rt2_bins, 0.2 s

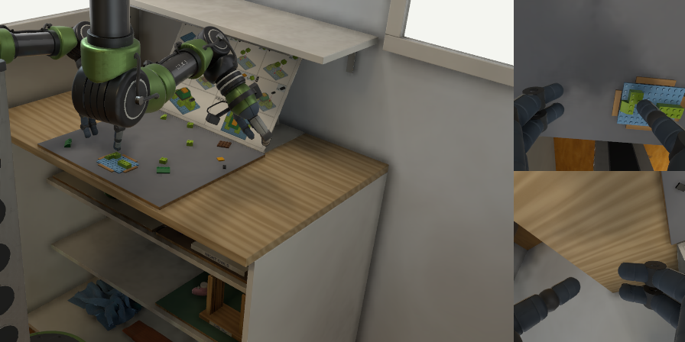R 472 -248 140, 45 -21 -87, 42 91 0, 35, tips 0 -27 129, 12 26 130, -12 26 130. L 347 139 51, 0 2 -100, 0 -100 -2, 78, tips 0 49 147, 12 -45 146, -12 -45 146. Base. Camera -642 -1063 779, 71 53 -46, 62 -78 8

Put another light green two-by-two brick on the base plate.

0 128 128 128 128 128 128 183 128 128 128 128 128 128 128 128 128 129 126 130 128 128 128 104 128 126 127 128 128 128 128 128 128 128 128 128
